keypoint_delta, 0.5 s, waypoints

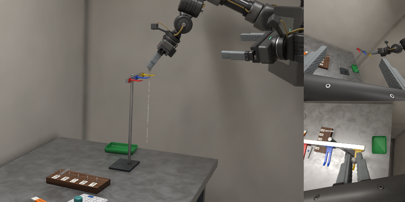R 4 261 1918, -58 81 -1, -1 0 100, 10. L 242 120 1367, -79 7 61, 55 -36 76, 110. Camera 671, 1 21 98, 100 -4 0

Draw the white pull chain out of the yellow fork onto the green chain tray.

R525493496501500510501500490 L500500500501500500501500500
